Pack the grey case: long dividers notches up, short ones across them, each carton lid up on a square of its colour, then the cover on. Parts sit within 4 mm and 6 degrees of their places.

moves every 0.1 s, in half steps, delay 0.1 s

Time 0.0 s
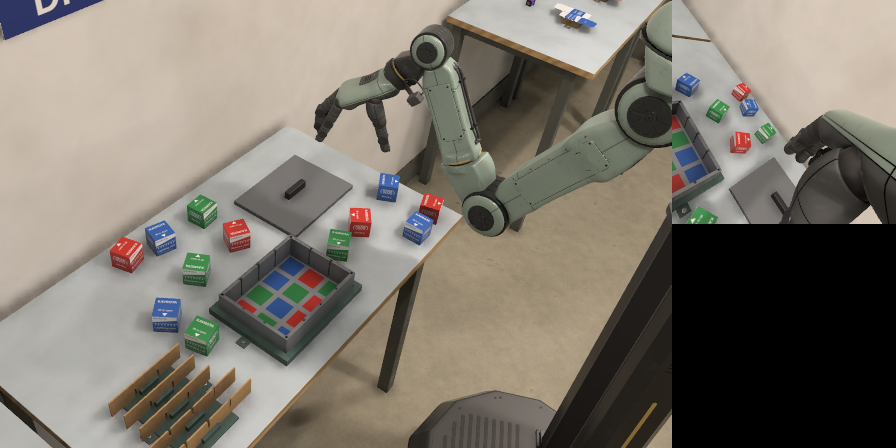C544 R534724544500600500402500519115t519487648i527625649m505626650r484626645e606735511

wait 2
Ri501500500m501500500r500488501
Ri502500500m502500500r500451492
Ri503500500m502500500r502431465
Rm502500500r503443438
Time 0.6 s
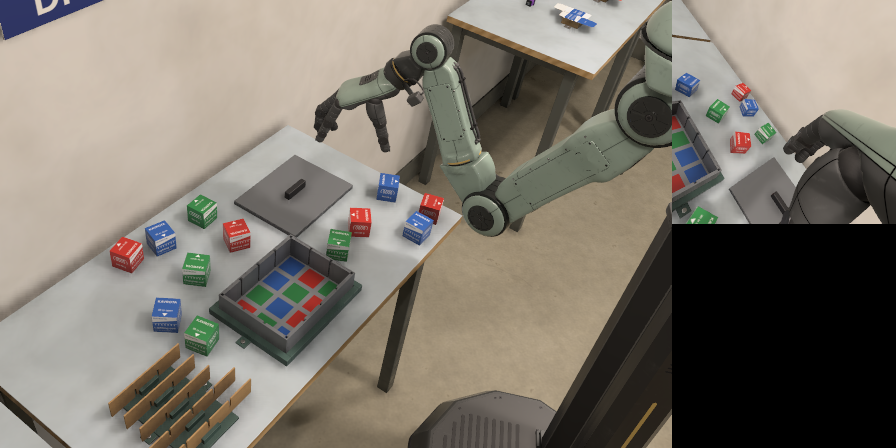C544 R534724544500600500402500519115t519487648i529625649m507626650r483573634e606735511

Rr504475447
hold
Rr500500492
hold
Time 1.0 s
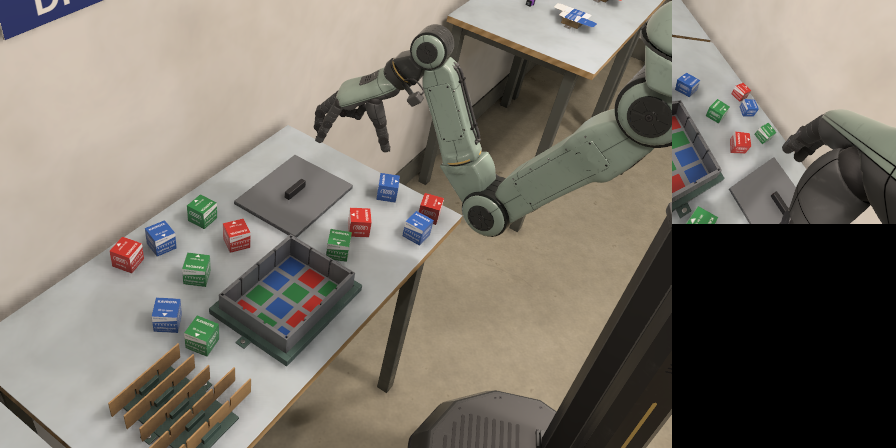C544 R534724544500600500402500519115t519487647i530625649m508626650r487548581e606735511

B500500502
B502500508
B503500516
B505500524
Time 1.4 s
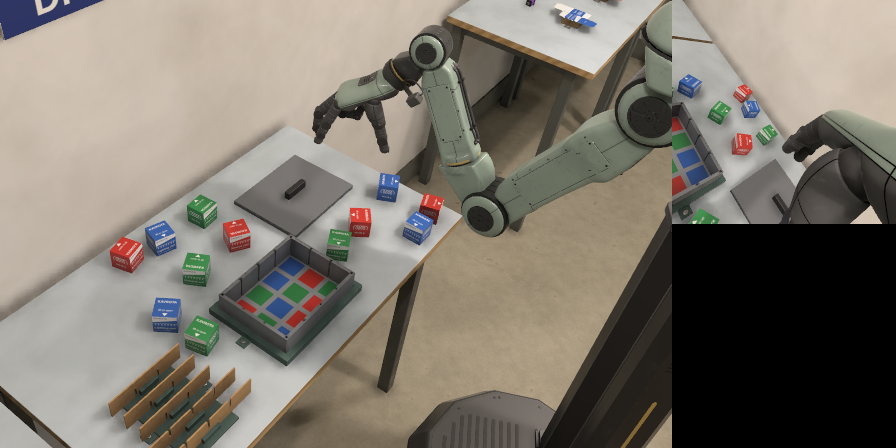C544 R532724541500600500401500517115t519487647i530625649m508626650r487548580e605735510

R498500497 B506500531
B507500538
R499500498 B509500544
B510500550
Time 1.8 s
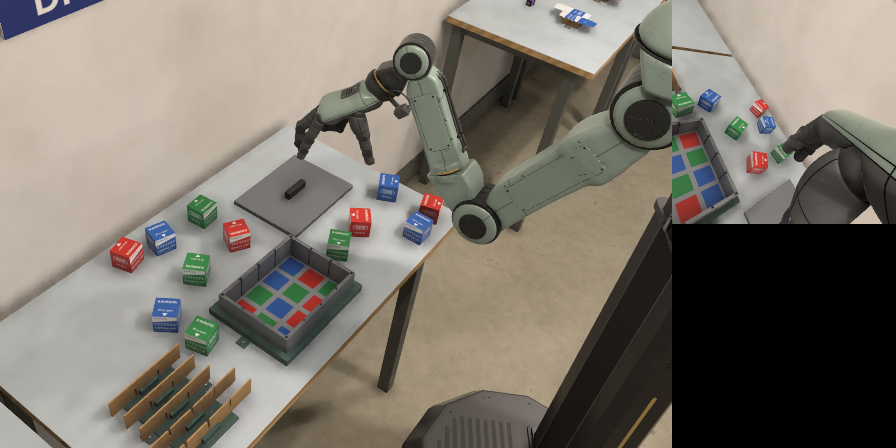C544 R524724529500600500400500508115t519487647i530625649m508626650r487548580e600735506

B511501555
B511501559
R500500497 B512501561
B513501564
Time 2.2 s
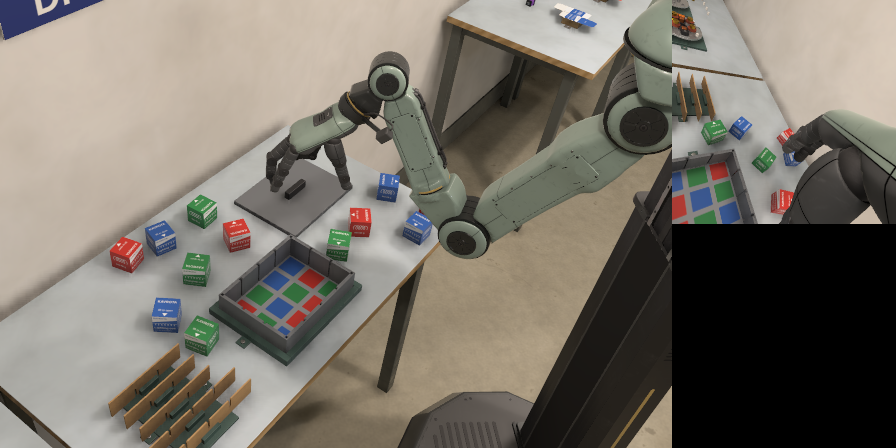C544 R511724500500600500401500488115t519487647i530625649m508626650r487548580e589735491

B514501566
B513501566
B513501566
B513501565
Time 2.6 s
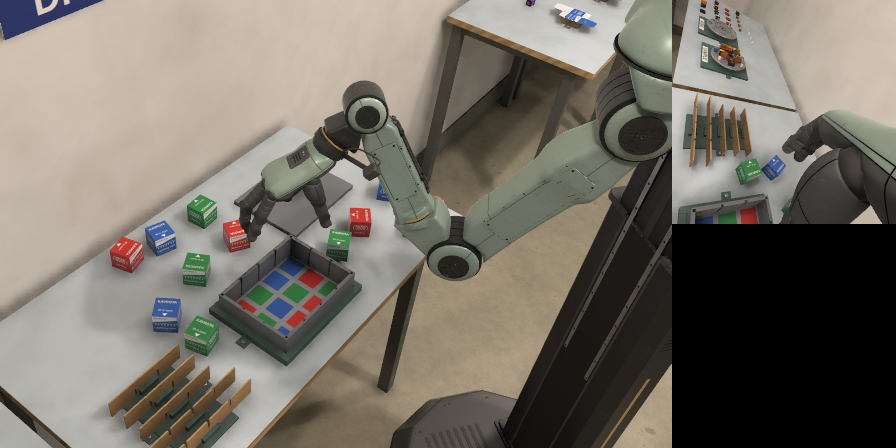C544 R503724468500600500405500468115t519487647i530625649m508626650r487548580e582735475

B512501562
B511501559
B511501555
B510501550
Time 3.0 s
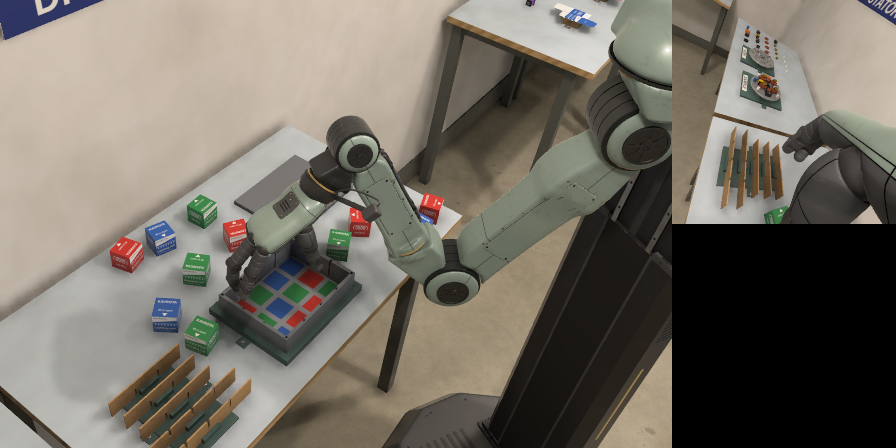C544 R502724439500600500413500451115t519487647i530625649m508626650r487548580e578735460

B509501545
B508501539
R500500503 B507500532
B505500525
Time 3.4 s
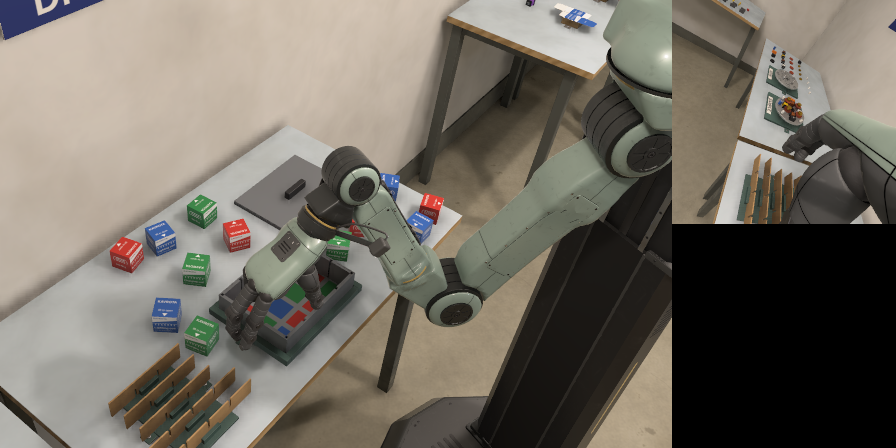C544 R504724421500600500419500442115t519487647i530625649m508626650r487548580e577735452

B503500518
R501498502 B502500511
hold
hold
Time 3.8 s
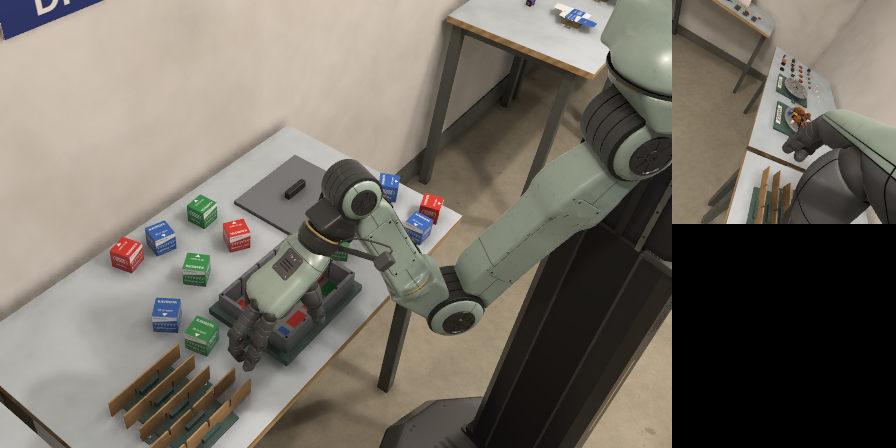C544 R505724414500600500422500438115t519487647i530625649m508626650r487548580e577735447

R498500501
hold
hold
hold
R484500502t500503501i500495501m500497500
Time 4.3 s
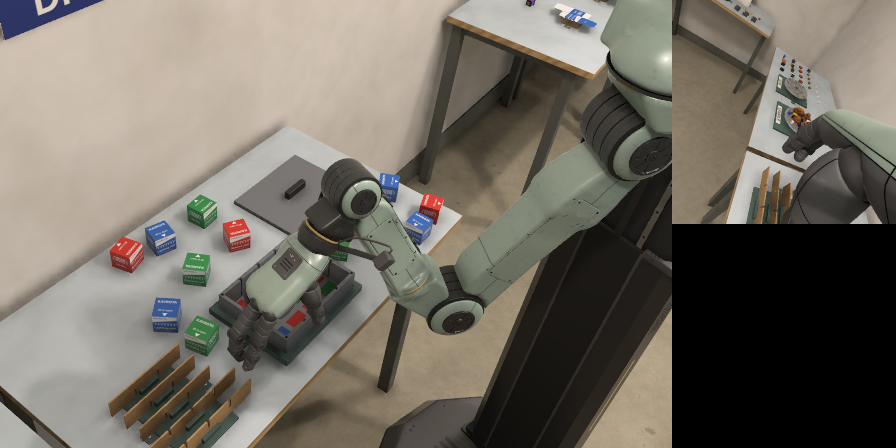C544 R505724414500600500422500438115t519487647i530625649m508626650r487548580e577735447

R468500504500502500500t500506501i500491501m500494500
R452500505500512500500t500509501i500490500m500491500
R443500507500520503500t500510500i500490500m500490500
R448500506500524503500t500510500i500490500m500490500
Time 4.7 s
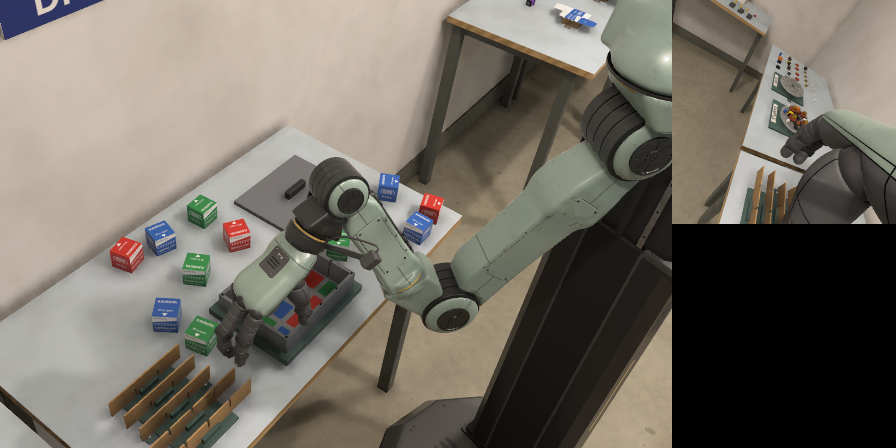C544 R497724415500600500418500443101t520495649i530614650m508618650r487548580e572732447

R455500506500528503500t500510500i500490500m500490500
R459508505501528504500t500510500i500490500m500489500
R464520504501528504500t500511500i500490500m500489500
R470528502501530504500t500511500i500490500m500489500
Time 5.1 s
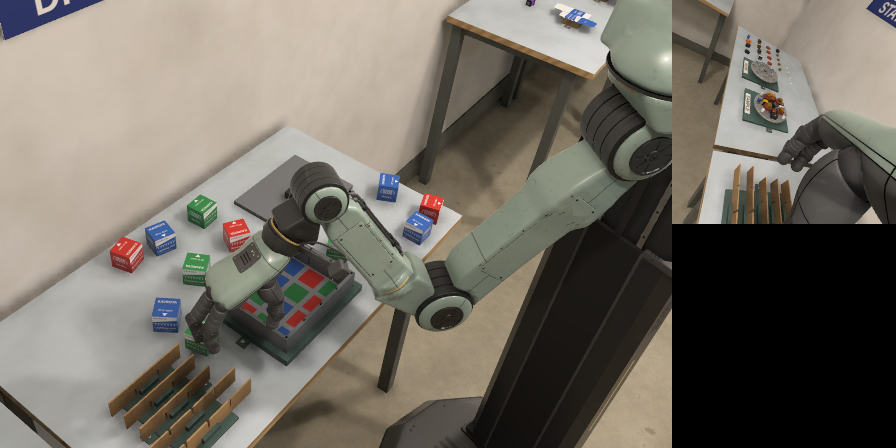C544 R487726416499600500408499460075t520508649i530601650m508604650r487548580e571731445

R474534502501530504500t500510500i500489500m500490500
R481538501500528503500t500510500i500489500m500490500
R484542502500528503500t500509500i500495500m500489500
R487542502501528504500t500509500i500495500m500495500
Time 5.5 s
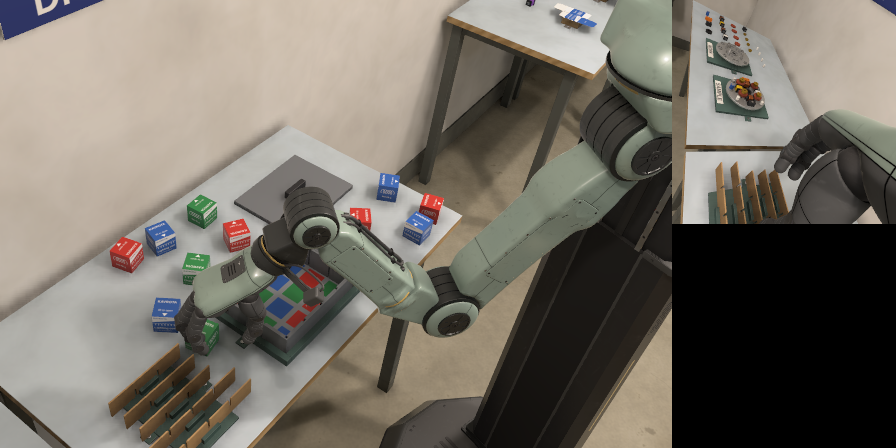C544 R482732417497600500402497479051t520520649i530588650m508592650r487548580e574733444

R490544500502528503500t500503500m500495500
R492542499501530502500t500503500i500497500m500497500
R493542500500528503500t500502499i500498499
R494544502501528504500t501511498i500494499m500495499r500501497
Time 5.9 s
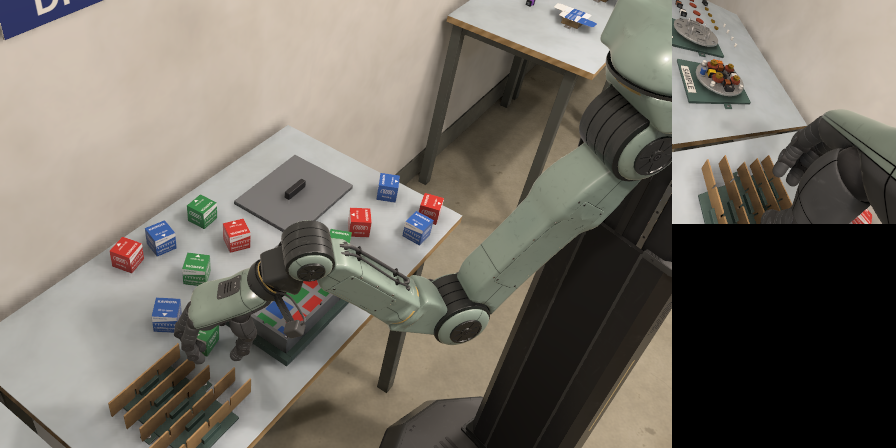C544 R479742417496600501400496501038t520527649i530583650m508584650r487548580e578735442

R496544501501528504500t500502500i501500500m500499500r500501500
R494542499500528503500t500504500i500498500m500497499r500500499
R494544499501528502500t499496501i500503500m500502500r500499502
R497544500501528502500i500502500
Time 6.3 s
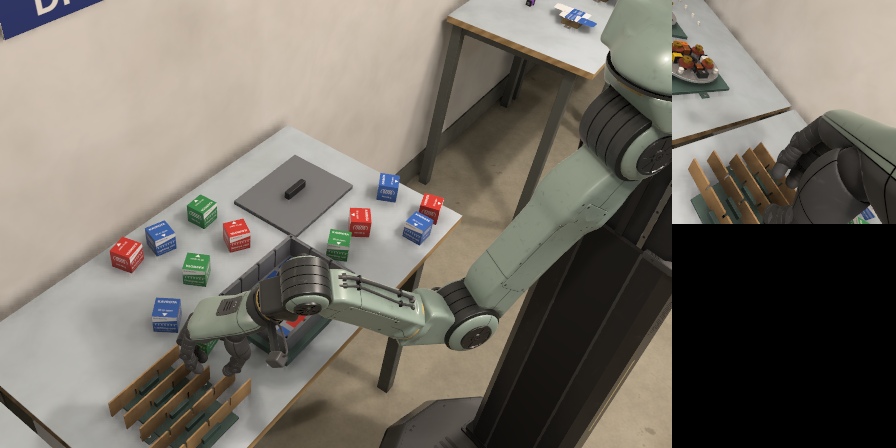C544 R478752417494600502403494525029t520533648i531580650m508581649r487549579e582737440

R498544501500528503500r500500501
R497542500500528503500
R497544500501528502500
R497550500501526502500
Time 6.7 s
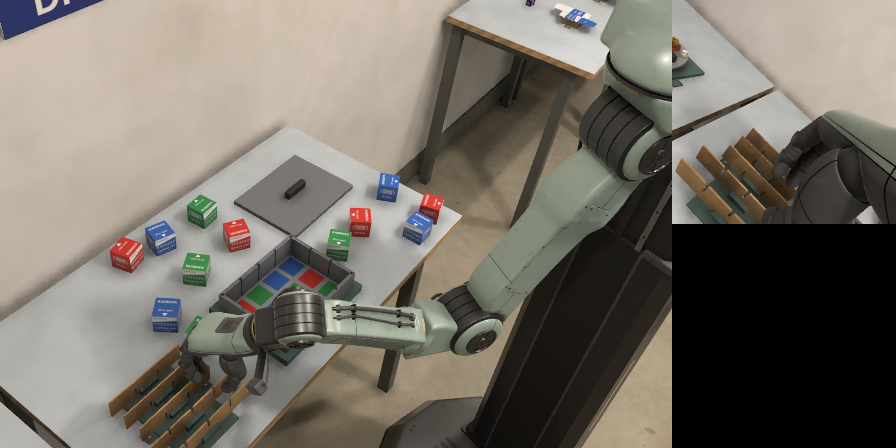C544 R477762418494600504411493545034t519530649i531582650m508583649r487548580e583737438

R499558498500524503500
R500560500500516503500
R500554500
R500538500
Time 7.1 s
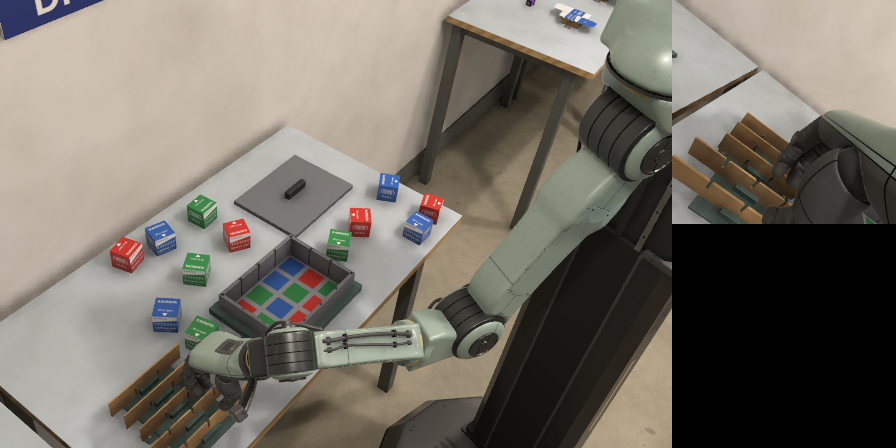C544 R477775417493600505419491558034t519530649i531582650m508583649r487548580e584737437

R500524500500500500500
R500512500
hold
hold
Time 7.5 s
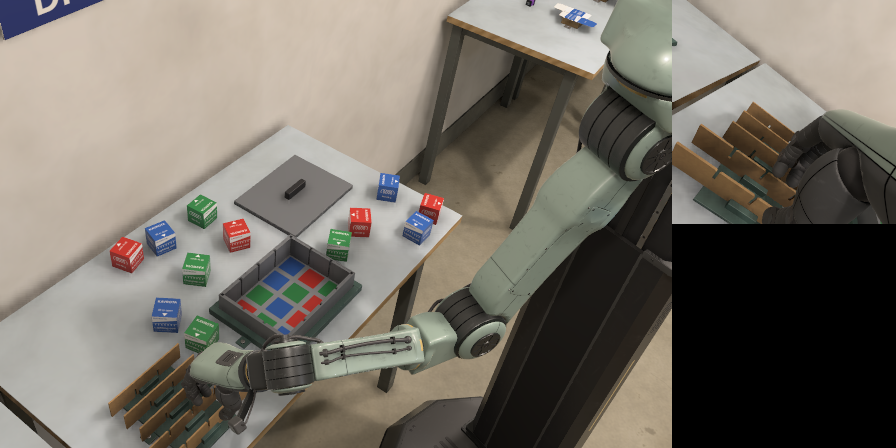C544 R476780417493600505419491558034t519530649i531582650m508583649r487548580e585737437

R501508502t500502500i500499500m500499500
R501516502t500506500i500496500m500496500
R501522502
R502522503t500505500i500496500m500496500
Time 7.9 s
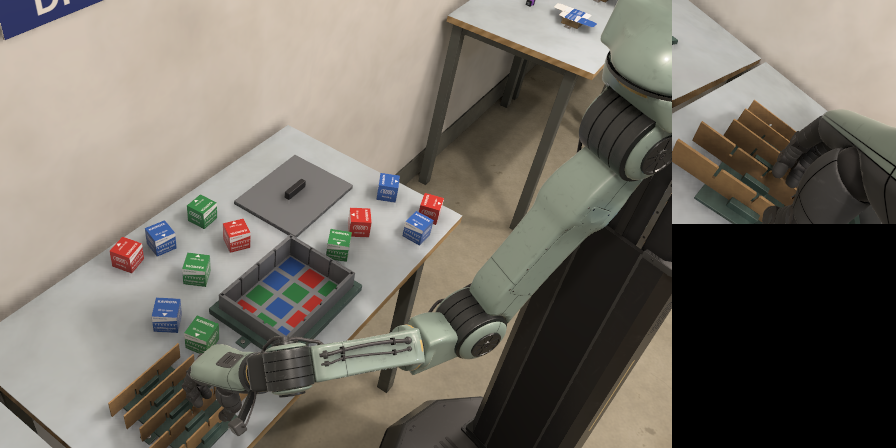C544 R477781418493600505419491558030t519532649i531581650m508581649r487548580e585738437

R502522503t500504500i500496500m500496500
R503522500t500504500i500496500m500496500
R502520499t500504500i500496500m500496500
R500516500t500504500i500496500m500496500
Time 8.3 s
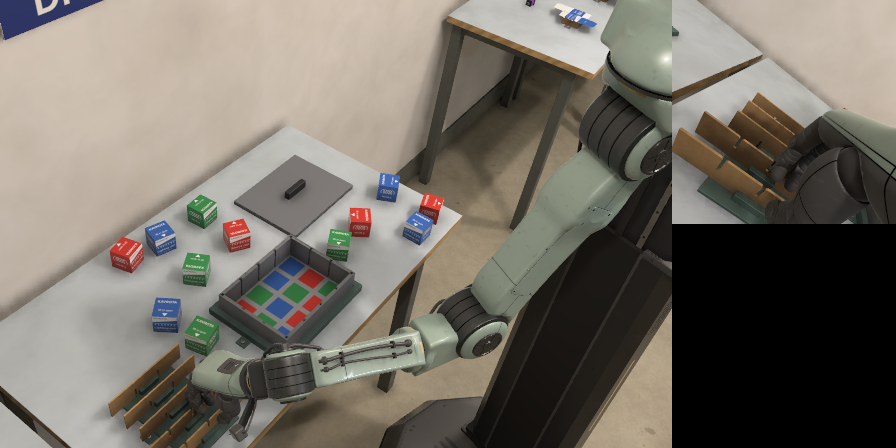C544 R477786418493600505419491558019t520538649i531576650m508576649r487548580e586738438

R500512500t500504500i500496500m500496500
R500508500t500504500i500496500m500496500
Rt500504500i500496500m500496500
Rt500504500i500496500m500496500
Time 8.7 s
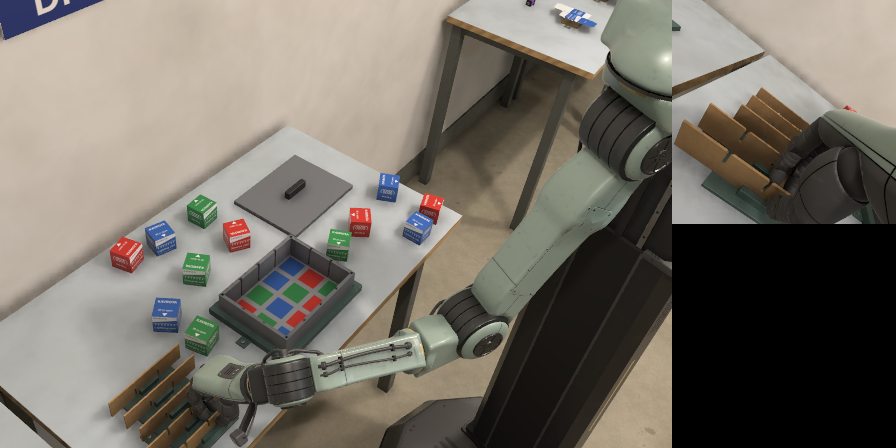C544 R477789418493600505419491558007t520544649i531570650m508570649r487548580e586738438

Rt500504500i500495500m500496500
Rt500505500i500495500m500496500
Rt499500500i500495500m500499500
R500498500t500505498i499499499m500499499r500500499
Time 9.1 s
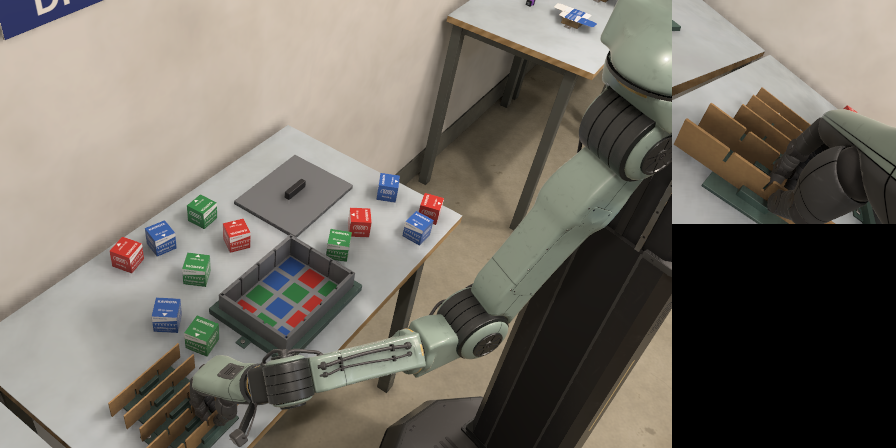C544 R477789418493600505419491558000t520546650i531566650m508566650r487548580e586738438

R500488500t501511496i499497498m500497498r500500497
R501474502t502517494i498495497m500494497r500500496
R502456503r500500496
R505444511i498493498m499493497r500500497
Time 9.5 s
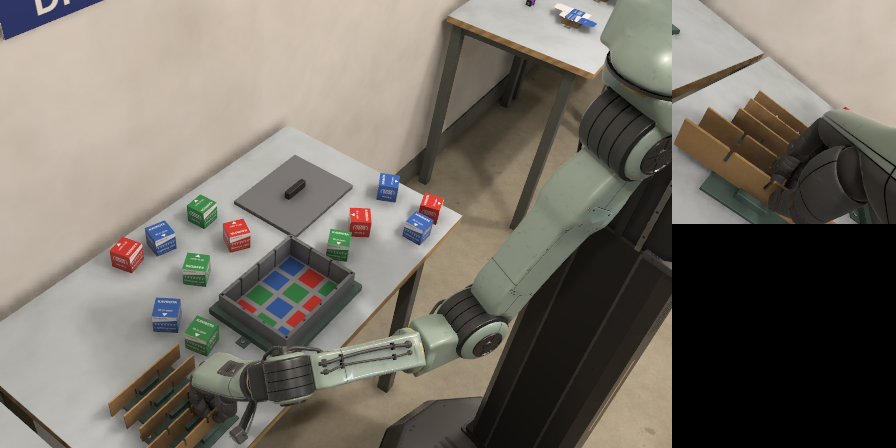C544 R477786418493600505419491558000t520548648i531566650m508566649r487548577e586738438

R516440535r500500497
R530444562r500500497
R538456579i499493497m500494497r500501497
R542470588498500501500r500501497
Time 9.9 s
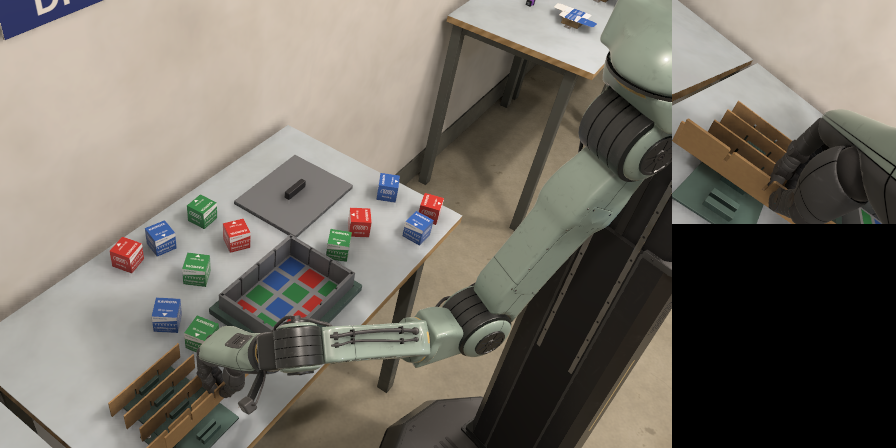C544 R482773427493600505419491558000t520548648i530565650m508565649r487549572e591741443

R543482590
R543490590r500501497
R543494590
R544498591500502500500
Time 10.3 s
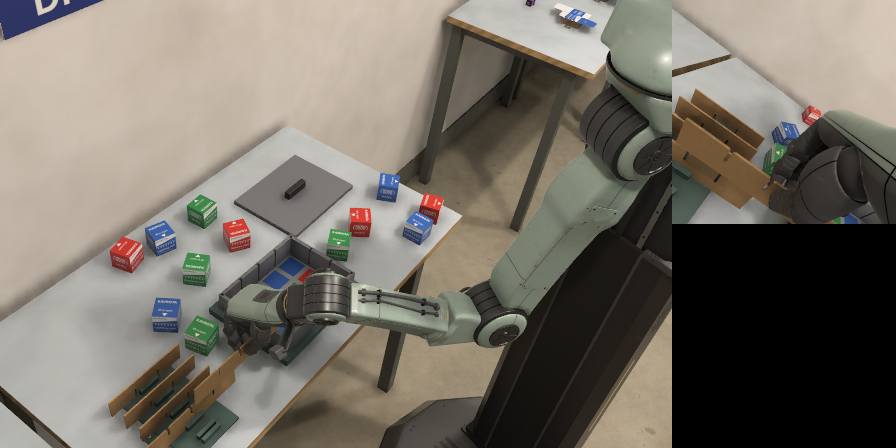C544 R490769445492600504419491558000t520548648i530565650m508565649r487550569e600745450

R544498591r499502499
R543500590500500500500
R543500590500500500500
R543502590
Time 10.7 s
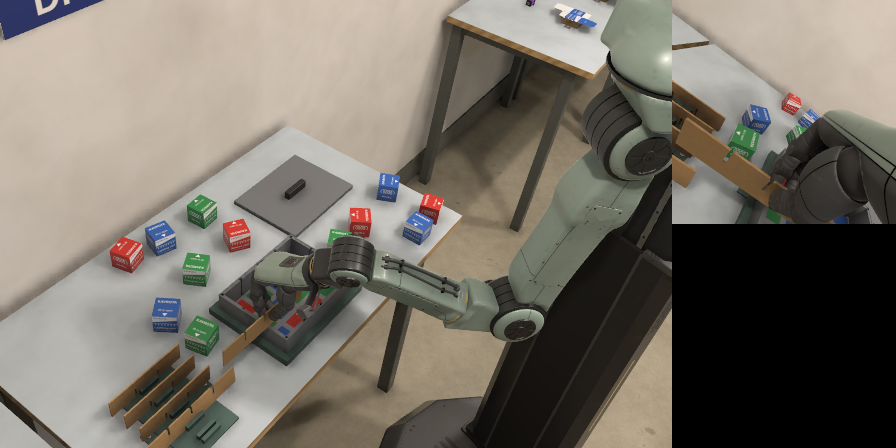C544 R501768467492600503419492558000t520548648i530565650m508565649r486552567e613748457

R543502590
R545502589500500500500
R540502582
R533502570500502500500
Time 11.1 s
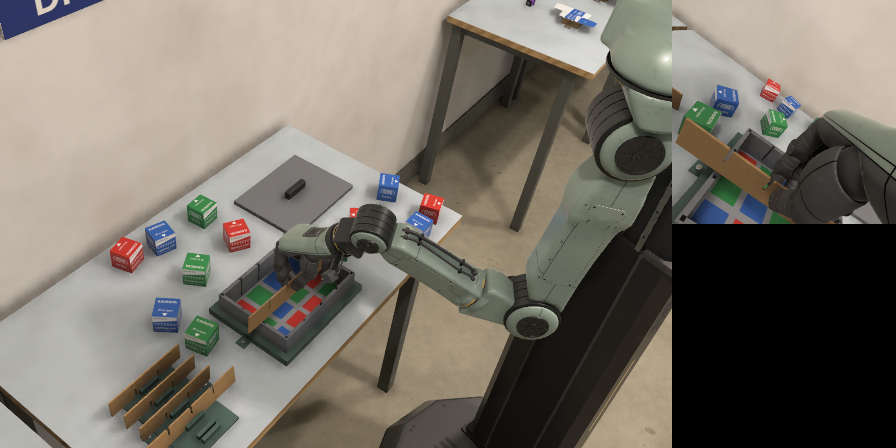C544 R510769485491600502419492558000t520548648i530565650m508565649r486552567e620749459

R524504550
R515504531
R508502514
hold
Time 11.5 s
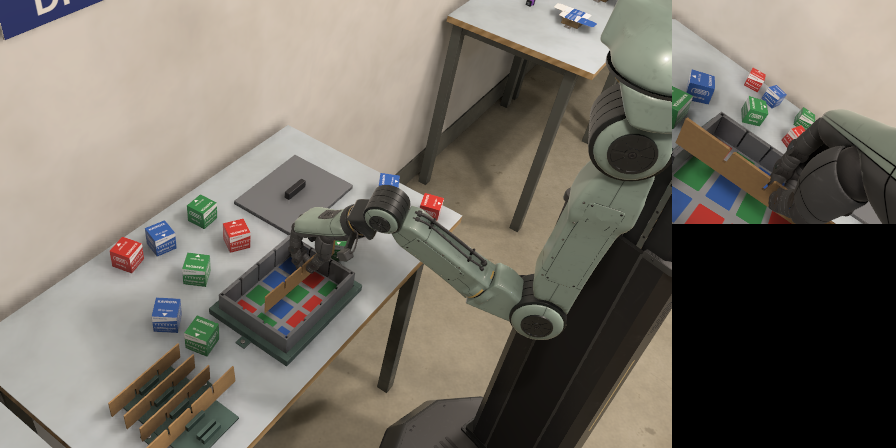C544 R516769497491600502419492559000t520548648i530565650m508565649r486552567e623749459

hold
hold
hold
R495506494502500503500
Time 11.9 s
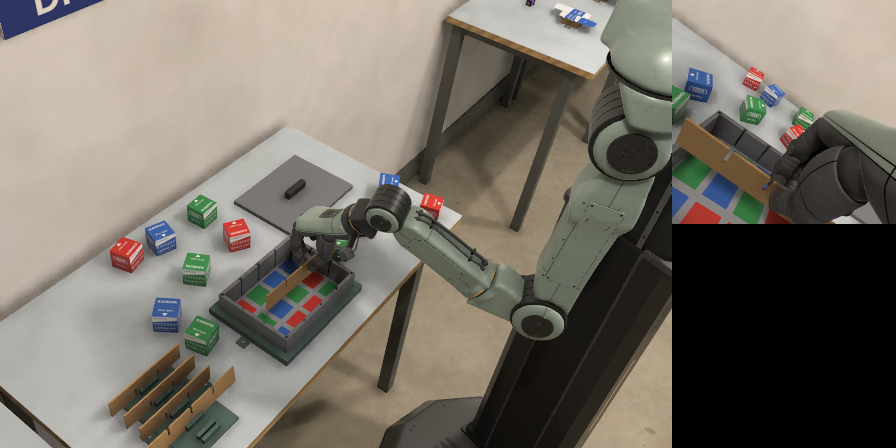C544 R516769497491600502420492559000t520548648i530565650m508565649r486552567e623749459

R492514489504498505500
R496520491
R500524497501500502500
R500522500
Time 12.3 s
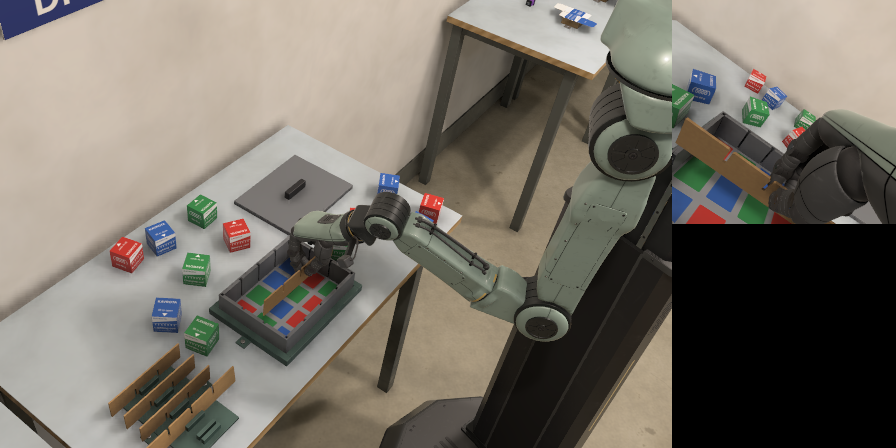C544 R515773495489599504419489558000t520548648i530565650m508565649r486552567e626749458

R500516500
R501510502
R502508503
R502508503
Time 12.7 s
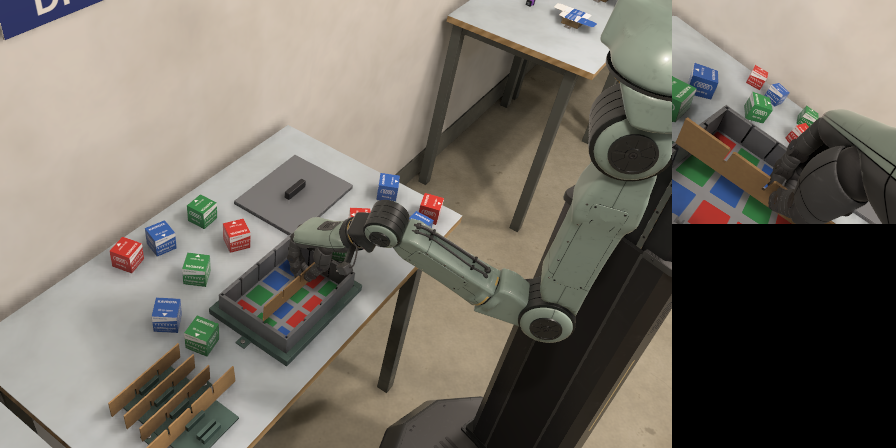C544 R515776496489599504419489558000t520548648i530565650m508565649r486552567e627749458

R503510500502500499500
R500514497503500498500
R496514495505500496500
R498508497
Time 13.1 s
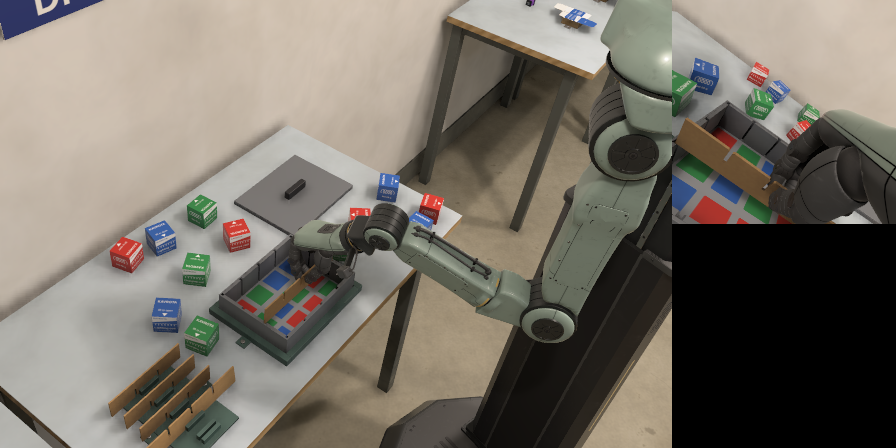C544 R515779496490599505419489558000t520548648i530565650m508565649r486552567e627749458

hold
hold
hold
R500526500t501507498i499497499m499497499
R500552500t501500500i500499500m500499500
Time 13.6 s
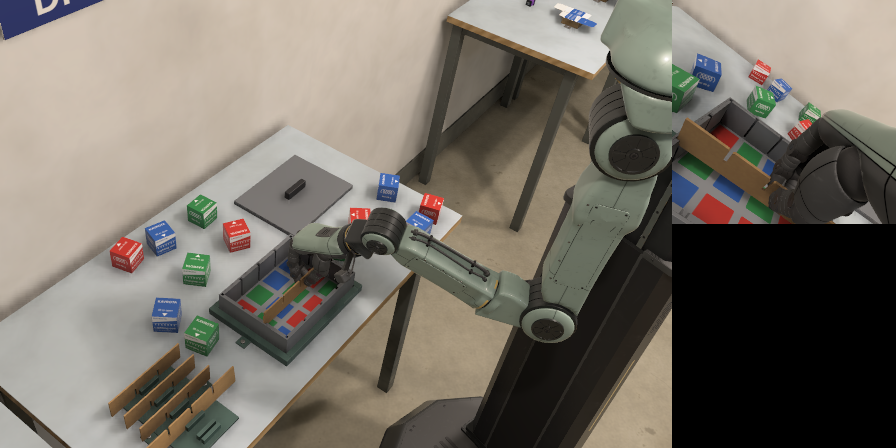C544 R515780496491599506419489558000t520548648i530565650m508565649r486552567e628749457

R500552500t500499500i500501500m500501500
R501536502
R501520502t500500499i500501500m500501500
R500508500t500499500i500501500m500501500
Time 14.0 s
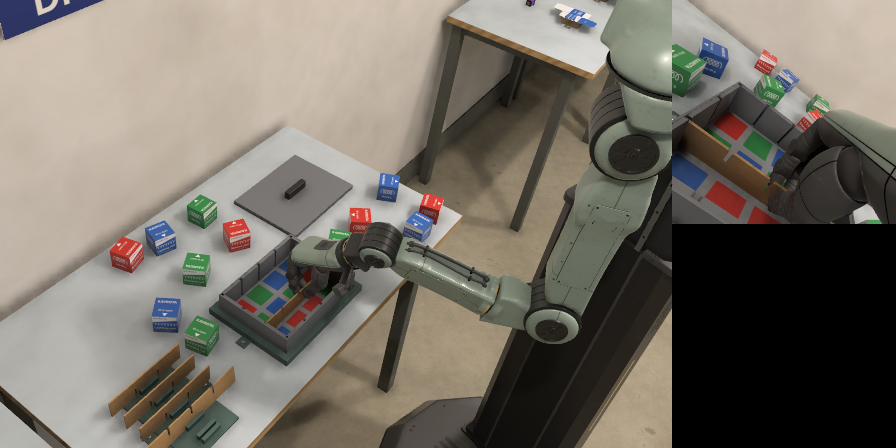C544 R515789496491599506419489558002t520546649i530567650m508567650r486552567e629749457

Rt500495500i500505500m500505500r500500501
Rt500490500i500508500m500509500r500498505
R500488500i500508500r500499506
R499472498r500499506
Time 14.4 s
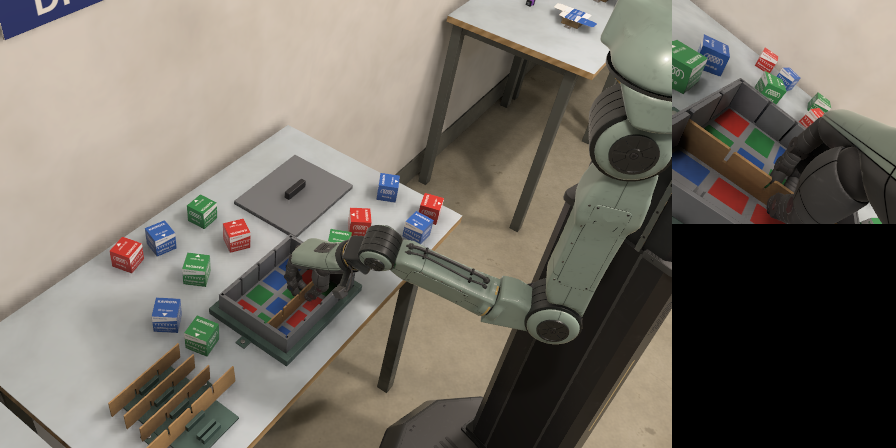C544 R515790496491599506419489558012t520541649i530572650m508572649r486551569e630749457

R495452489r501499506
R485442476r501498505
R466448450r500498504
R452464424r500499502
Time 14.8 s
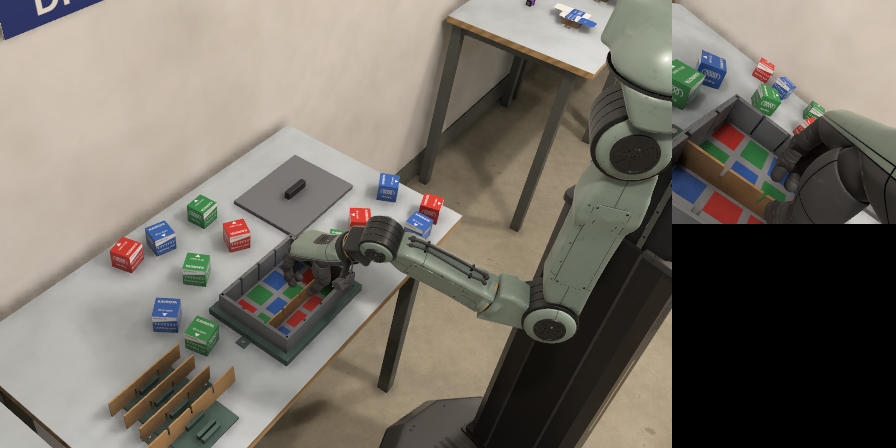C544 R512780492490599507419488558021t520536648i530576650m508576650r487549578e625749458

R443478411
R441488409499498498500
R443492411
R443494411499500498500
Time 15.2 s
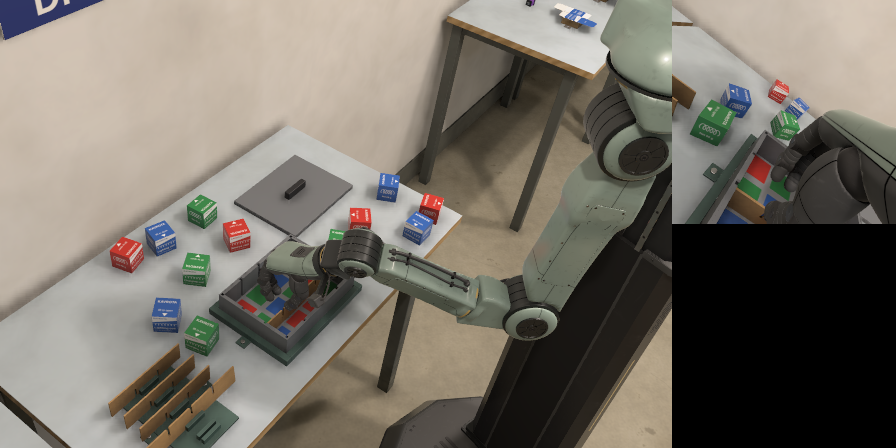C544 R501775475491599507419489558021t520536648i530576650m508576650r487548579e616749457

R443498408
R443500408497500500500
R443502411
R443502411
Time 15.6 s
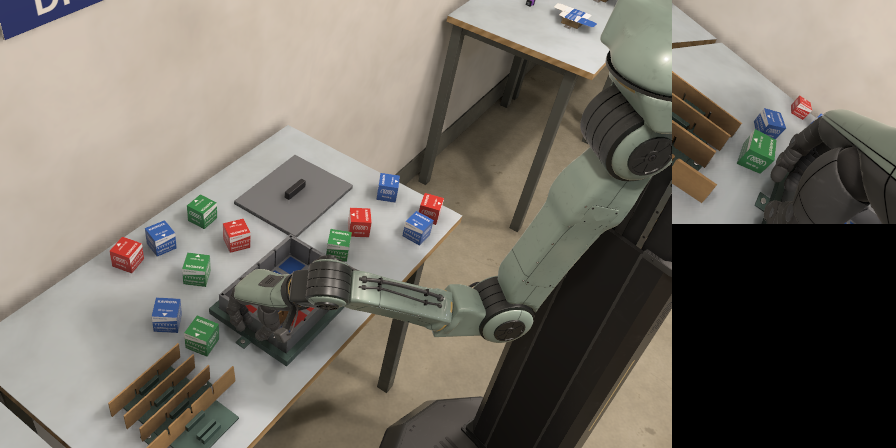C544 R489775455492599506419490558021t520536648i530576650m508576650r487548579e601746453

R444506410
R443510411497500500500
R448516419
R457520430
